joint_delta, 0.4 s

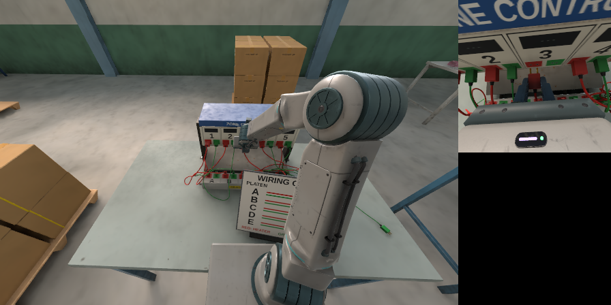R joints 16 19 32 123 104 -18 -98, 585 83 235, 59 0 -81, -1 -100 -1, 24. Torso joints 603. Base. Camera 5 151 767, 71 1 -70, 1 -100 0

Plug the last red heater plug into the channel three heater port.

R498503496499492500508476
